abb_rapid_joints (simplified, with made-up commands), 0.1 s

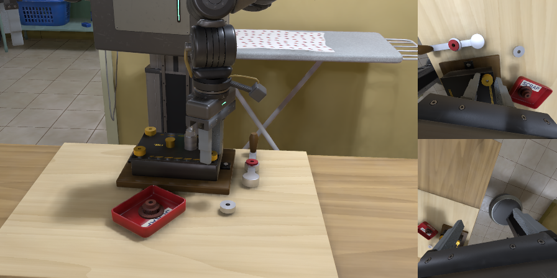R joints 144 23 -126 114 -59 40 -136, 457 -192 1137, 1 1 -100, -73 -68 -1, 110. L joints 116 29 -127 98 -64 19 -128, 551 270 961, 0 0 -100, 97 -24 0, 33. Torso joints 710. Base. Camera 1326 458 1390, -87 -22 -45, -25 97 1
T_ROB_R: MoveAbsJ [144.4,22.9,-126.1,114.5,-58.8,39.8,-136.3], v10, fine, tool0;
T_ROB_R: g_MoveTo 110.0;
T_ROB_L: MoveAbsJ [116.2,29.3,-126.9,98.2,-63.8,19.4,-127.7], v10, fine, tool0;
T_ROB_L: g_MoveTo 33.1;
Set_torso [709.8];
Set_base [0.0,0.0,0.0];

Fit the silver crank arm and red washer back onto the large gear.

T_ROB_L: MoveAbsJ [118.1,29.4,-126.3,98.3,-65.1,21.2,-128.0], v80, fine, tool0;
Set_base [0.1,0.0,0.0];
